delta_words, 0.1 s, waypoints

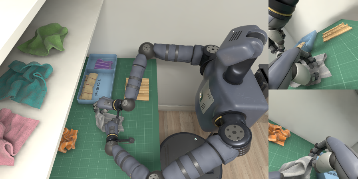R -208 945 601, -44 89 13, -85 -46 25, 0, tips 15 41 123, 23 56 125, 7 57 125, -10 43 56, -22 42 51. L -104 1038 551, 5 88 47, 18 45 -87, 14, tips 14 -33 124, 24 -62 125, 6 -62 125, -10 -40 66, -21 -39 59. Base. Camera 1840, 0 78 63, 100 0 0

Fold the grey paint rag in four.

R right 2 cw 1 close 1t502507498i499496498m500496498r500500500l500500500 L right 6 down 2 tipaway 0 open 5t499506501i500499500m500500500r500500500l500500500 B500500500
